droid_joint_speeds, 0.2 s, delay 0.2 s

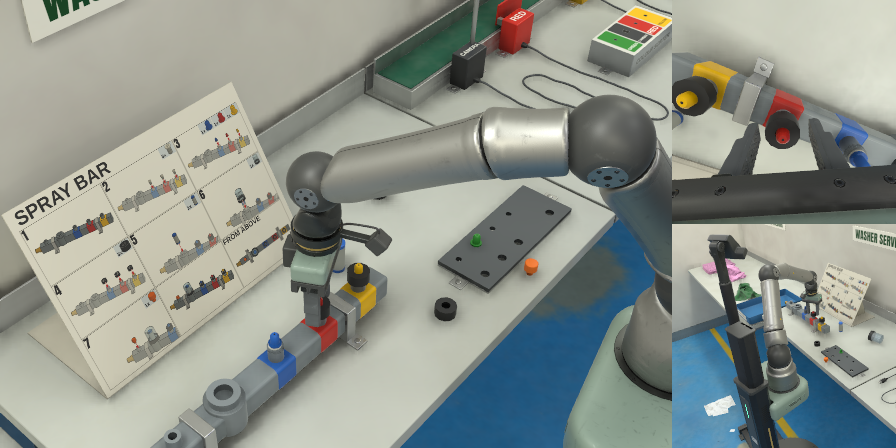R joints -59 32 -42 95 24 62 173, 506 250 99, 0 0 -100, -29 96 0, 49. Torso joints 462. Base. Camera 48 1017 1047, 36 -65 -67, -87 -49 0

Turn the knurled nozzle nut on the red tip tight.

[0.18, -0.08, 0.27, 0.00, -0.17, -0.04, -0.95, 0.55, 0.000, 0.000, 0.000, 0.00]
